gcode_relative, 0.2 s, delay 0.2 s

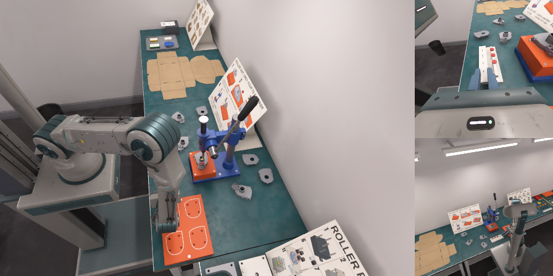R 340 -60 53, 1 90 -44, 100 -1 -1, 15. Camera 398 -526 888, 16 62 -77, 98 -22 2

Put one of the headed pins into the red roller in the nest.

G4 P0
